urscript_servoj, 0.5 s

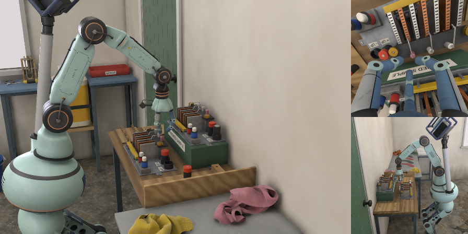R joints 0 11 111 1 48 -44, 415 2 130, 0 1 -100, 73 69 1, 30, tips 0 -24 147, 20 11 147, -20 11 147. Torso joints 214. Base. Camera -87 -1645 782, 31 89 -33, 94 -33 -1
servoj([0.0015, 0.1938, 1.9411, 0.0155, 0.8329, -0.7669])
rq_move(201)
set_thumb([0.000, -0.024, 0.147])
set_index([0.020, 0.011, 0.147])
set_middle([-0.020, 0.011, 0.147])
set_torso([0.214])
set_base([0.000, 0.000, 0.0000])

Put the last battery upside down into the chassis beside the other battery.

servoj([0.3650, 0.2256, 1.8948, 0.2843, 0.8196, -0.8013])
rq_move(139)
set_thumb([0.000, -0.040, 0.146])
set_index([0.035, 0.020, 0.147])
set_middle([-0.035, 0.020, 0.147])
